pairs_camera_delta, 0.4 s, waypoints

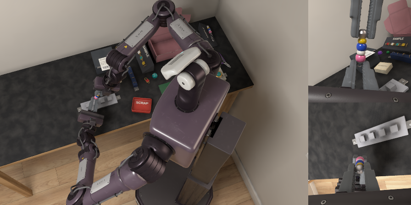R -258 -43 1487, -48 36 80, 87 12 47, 15. L -288 -12 1534, 11 -90 42, 88 28 38, 11. Base. Camera 1521, 2 -45 -90

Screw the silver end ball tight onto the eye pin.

R: position x=+0 y=+0 z=-1 rotation rx=-22.6 ry=+17.1 rz=+37.5 grip=-4 | L: position x=+0 y=-1 z=-1 rotation rx=+0.1 ry=+0.1 rz=+0.0 grip=-11 | base forward=+0 left=+0 turn_left=+0.0
